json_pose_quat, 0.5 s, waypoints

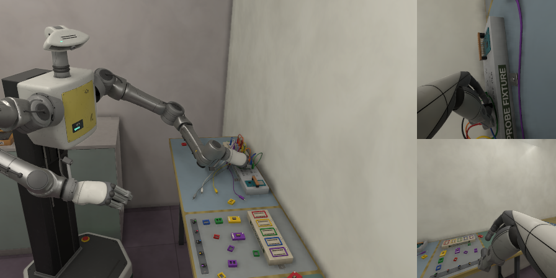R 537 -419 281, 43 60 -67, 90 -22 38, 8, tips 17 33 122, 19 68 124, 7 46 80, -11 44 71. L 803 336 47, 17 78 -60, -98 17 -5, 2, tips 18 -38 122, 19 -62 124, 7 -49 68, -11 -47 60. Base. Camera 967 -1196 901, -21 88 -42, 97 25 5
{"right": {"position": [0.537, -0.419, 0.281], "rotation": [0.084, -0.674, -0.617, -0.397], "gripper": 0.008, "thumb": [0.017, 0.033, 0.122], "index": [0.019, 0.068, 0.124], "middle": [0.007, 0.046, 0.080], "ring": [-0.011, 0.044, 0.071]}, "left": {"position": [0.803, 0.336, 0.047], "rotation": [0.358, -0.586, 0.675, 0.270], "gripper": 0.002, "thumb": [0.018, -0.038, 0.122], "index": [0.019, -0.062, 0.124], "middle": [0.007, -0.049, 0.068], "ring": [-0.011, -0.047, 0.060]}, "base": [0.000, 0.000, 0.000]}

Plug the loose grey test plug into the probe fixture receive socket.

{"right": {"thumb": [0.017, 0.033, 0.123], "middle": [0.007, 0.047, 0.080]}, "left": {"position": [0.783, 0.277, 0.127], "rotation": [0.284, -0.618, 0.702, 0.210], "gripper": 0.006, "thumb": [0.017, -0.034, 0.122], "index": [0.018, -0.067, 0.124], "middle": [0.007, -0.048, 0.075], "ring": [-0.011, -0.045, 0.066]}}
